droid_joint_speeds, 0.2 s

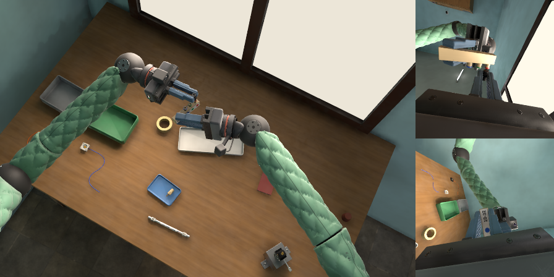R joints 58 48 -68 105 146 -46 12, 722 -50 324, -12 98 -13, 0 13 99, 17. L joints 38 18 -31 93 121 -64 -66, 783 -60 365, -16 -98 13, 99 -16 2, 11. Torso joints 756. Camera 242 -249 1471, 36 9 -93, 33 -94 4

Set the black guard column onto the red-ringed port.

[0.00, 0.00, 0.00, 0.01, 0.00, 0.00, 0.00, 1.00, 0.01, -0.01, 0.00, -0.02, 0.03, -0.04, -0.02, 1.00, -0.001]
